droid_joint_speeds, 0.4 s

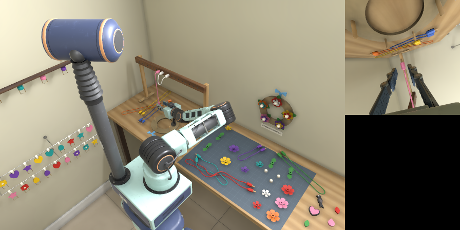R joints 9 90 55 97 -59 -22 150, 492 514 118, 23 93 -28, -97 24 0, 36. Torso joints 407. Base. Camera -325 -507 1123, 51 57 -65, 71 -70 -7

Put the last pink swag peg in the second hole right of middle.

[0.00, 0.04, 0.03, -0.05, -0.08, 0.04, 0.04, 0.74, 0.000, 0.000, 0.000, 0.000]
